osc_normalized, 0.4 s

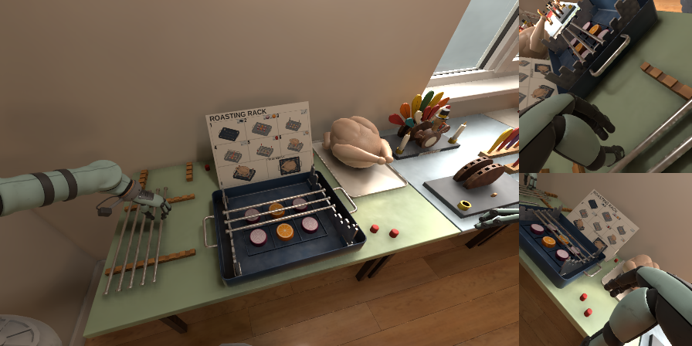R 440 -367 252, -5 19 -98, 77 64 9, 80, tips 12 -7 104, 17 85 105, 3 85 106. L 416 467 79, -8 14 -99, -52 84 16, 18, tips 13 -24 104, 18 -54 105, 3 -54 105. Base. Head 16 37. Camera 133 24 629, 70 22 -68, 27 -96 -3

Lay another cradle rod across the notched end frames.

[0.001, 0.003, 0.001, 0.000, 0.000, 0.000, -0.98, 0.000, 0.000, 0.000, 0.000, 0.000, 0.000, 0.000, 0.000, 0.000, -0.007, 0.050, -0.194, 0.003, 0.002, -0.049, 0.55, 0.000, 0.000, 0.000, 0.000, 0.000, 0.000, 0.000, 0.000, 0.000, 0.000, 0.000, 0.000, 0.000, 0.000]
